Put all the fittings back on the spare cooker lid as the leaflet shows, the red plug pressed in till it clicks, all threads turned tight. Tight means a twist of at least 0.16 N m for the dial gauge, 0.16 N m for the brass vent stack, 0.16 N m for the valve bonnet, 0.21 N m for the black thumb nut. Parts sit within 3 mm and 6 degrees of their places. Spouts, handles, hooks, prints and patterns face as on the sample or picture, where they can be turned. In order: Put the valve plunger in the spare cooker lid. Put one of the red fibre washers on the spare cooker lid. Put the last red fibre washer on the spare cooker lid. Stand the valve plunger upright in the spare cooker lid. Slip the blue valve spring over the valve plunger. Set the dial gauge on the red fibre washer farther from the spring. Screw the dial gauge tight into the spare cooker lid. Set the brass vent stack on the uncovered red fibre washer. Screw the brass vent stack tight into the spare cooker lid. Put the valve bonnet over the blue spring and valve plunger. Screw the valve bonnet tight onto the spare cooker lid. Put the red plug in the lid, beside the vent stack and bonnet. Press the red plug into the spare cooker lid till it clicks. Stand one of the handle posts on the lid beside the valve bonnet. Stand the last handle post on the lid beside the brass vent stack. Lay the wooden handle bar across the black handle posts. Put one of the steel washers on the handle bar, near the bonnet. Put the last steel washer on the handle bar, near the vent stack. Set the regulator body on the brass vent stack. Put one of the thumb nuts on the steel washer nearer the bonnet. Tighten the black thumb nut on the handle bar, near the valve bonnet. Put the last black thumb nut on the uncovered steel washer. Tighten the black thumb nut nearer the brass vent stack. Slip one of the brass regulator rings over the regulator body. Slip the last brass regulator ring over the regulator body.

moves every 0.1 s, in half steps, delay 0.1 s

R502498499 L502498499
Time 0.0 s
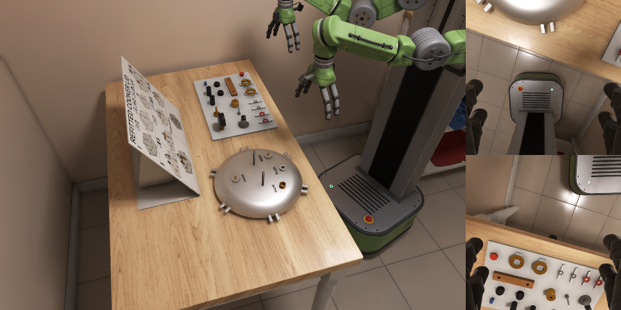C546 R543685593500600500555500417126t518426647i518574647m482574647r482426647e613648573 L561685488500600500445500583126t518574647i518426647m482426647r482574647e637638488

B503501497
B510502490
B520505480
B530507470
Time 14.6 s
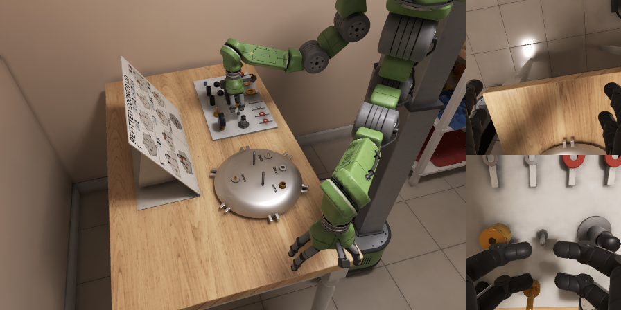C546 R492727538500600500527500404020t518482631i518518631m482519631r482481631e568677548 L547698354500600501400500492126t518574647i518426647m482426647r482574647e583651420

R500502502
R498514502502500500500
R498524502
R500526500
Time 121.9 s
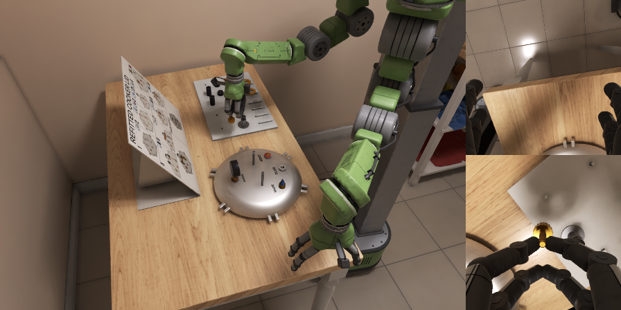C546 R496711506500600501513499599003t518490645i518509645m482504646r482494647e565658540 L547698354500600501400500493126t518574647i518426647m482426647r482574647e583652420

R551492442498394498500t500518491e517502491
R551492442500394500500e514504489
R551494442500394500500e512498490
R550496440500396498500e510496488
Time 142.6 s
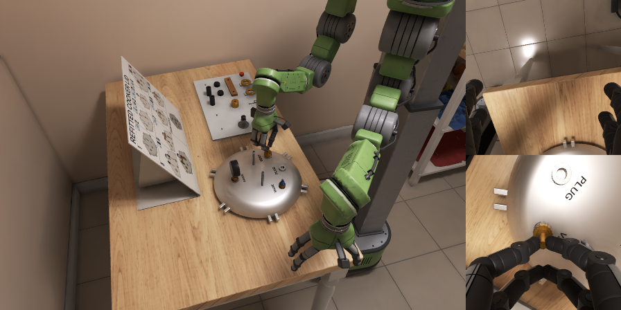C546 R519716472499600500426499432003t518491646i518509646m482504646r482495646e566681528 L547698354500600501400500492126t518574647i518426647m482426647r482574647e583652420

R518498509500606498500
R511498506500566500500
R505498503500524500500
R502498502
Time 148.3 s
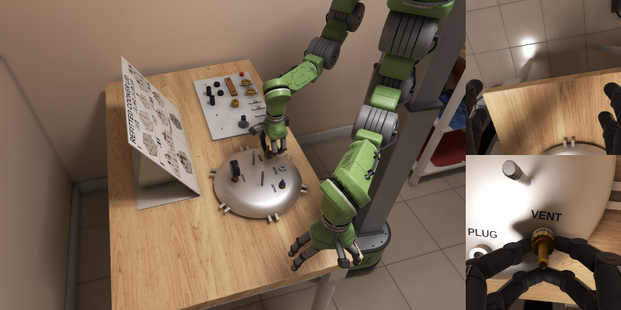C546 R526724470500600500476500597018t518483645i518517646m482505641r482495641e572666532 L547698354500600501400500492126t518574647i518426647m482426647r482574647e583652420

R500496488500594500500
R498496488498590500500
R498498490498576502500
R497498494500560502500
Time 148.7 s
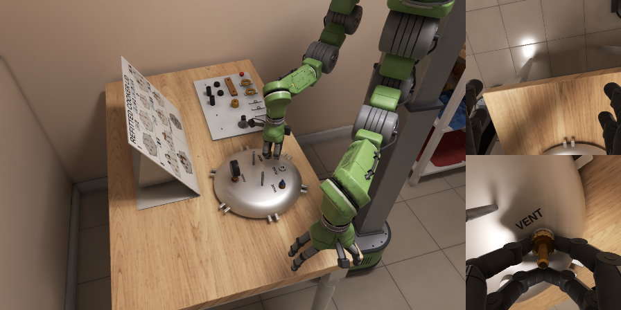C546 R526724467500600500543500590018t517483645i518517646m482505641r482495641e571668530 L547698354500600501400500492126t518574647i518426647m482426647r482574647e583652420

R497496496500552500500
R497496496500550500500
R495498497500548500500
R495496497500544500500
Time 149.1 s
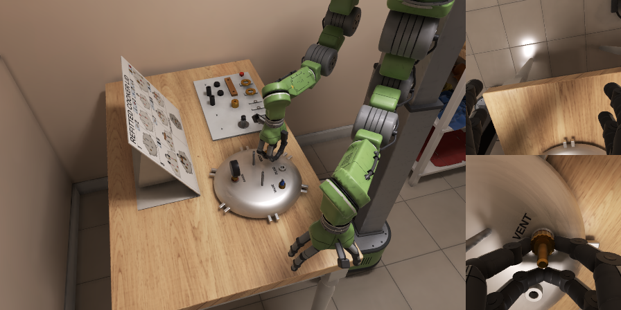C546 R525724465500600500575500567018t517483645i518517646m482505641r482495641e569669528 L547698354500600501400500492126t518574647i518426647m482426647r482574647e583652420

R498496498500540500500
R498496498498536500500
R498496498500532500500
R498496500500526502500
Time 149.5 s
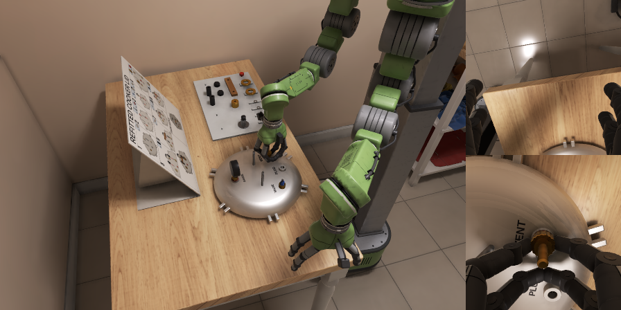C546 R523724465500600500591500542017t517483645i518517646m482505641r482495641e568670527 L547698354500600501400500492126t518574647i518426647m482426647r482574647e583652420

R500498500500516502500
hold
hold
R498496502500516500500
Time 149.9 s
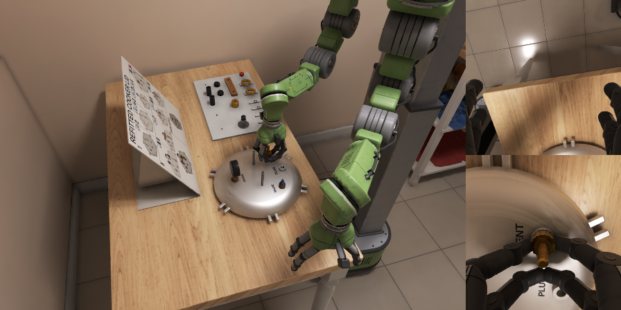C546 R523724465500600500594500534017t517483645i518517646m482505641r482495641e568670527 L547698354500600501400500492126t518574647i518426647m482426647r482574647e583652420

R496496501500528500500
R498498500500522500500t502529485i499460475r500527482
Ri499459475
Ri498459475
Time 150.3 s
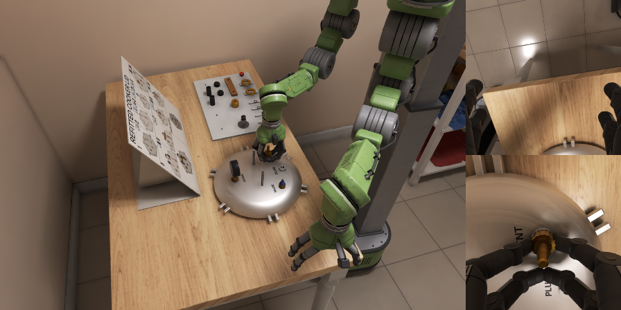C546 R523724464500600500598500521017t517484645i518517646m482505641r482495641e568671526 L547698354500600501400500492126t518574647i518426647m482426647r482574647e583652420

Rt502528485i498459475
Rt502522490i499468483m500479488r500521488
R500496502t500508497i499488496m500492497r500508497
Rt500499500i500500501m500501500r500499500
R500494502t500499500i500501500
R502492502t500498499i500501499m500501499r500499499
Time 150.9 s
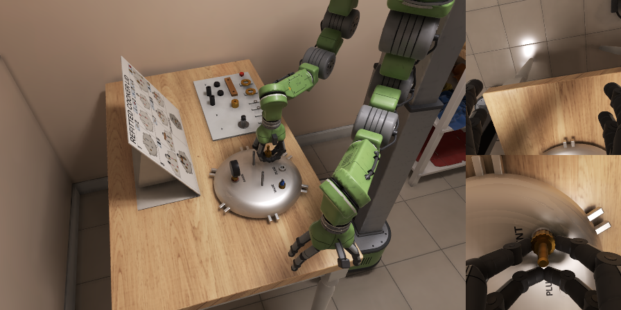C546 R522724464500600500598500521021t517482646i518519647m482507642r482494642e568670526 L547698354500600501400500492126t518574647i518426647m482426647r482574647e583652420

R503480504t500498500i500501499m500501500r500499500
R501464506t500494500i500504499m500508501r500492501
R496444521t501494501i500505500m500512503r500487503
R489436543t501496501m500513504r500486504
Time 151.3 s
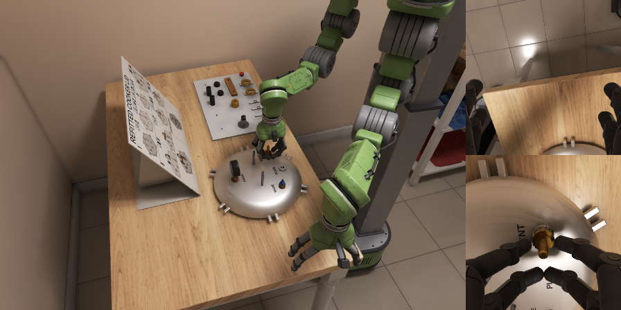C546 R522718465500600500598500520028t517478646i518521646m482511642r482489642e568668527 L547698354500600501400500492126t518574647i518426647m482426647r482574647e583652420

R478452573m500511503r500489503
R469474601500498500500t501500500i500501501m500507502
R465492614r500496501
R463504614502498500500m500502501
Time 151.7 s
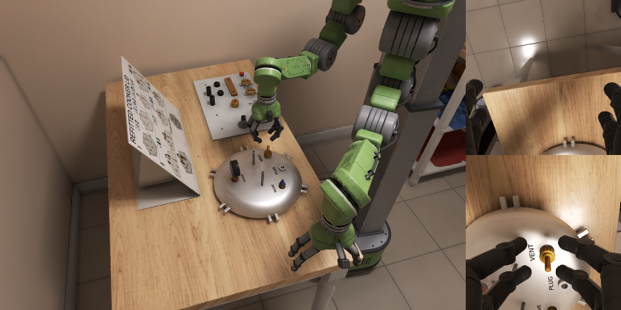C546 R517709482500600499598501521033t518475646i518525646m482523646r482477646e571666537 L547698354500600501400500492126t518574647i518426647m482426647r482574647e583652420

R463510614502496500500e517494540
R463514614
R463518612
R465522612502498502500
